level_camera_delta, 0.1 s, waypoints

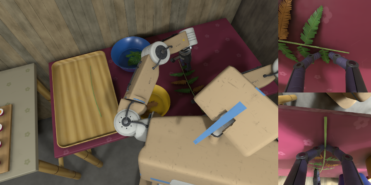R 260 932 458, -14 91 39, -95 0 -33, 0, tips 0 -7 146, 0 9 146. L 221 930 679, 16 99 5, -44 2 90, 18, tips 0 18 146, 0 -17 147. Base. Camera 949, -5 88 48, 100 6 0

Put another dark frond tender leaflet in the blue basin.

R499500500500500500499t500505497i500489495 L498499505499501501485t500493497i500512496 B500500500
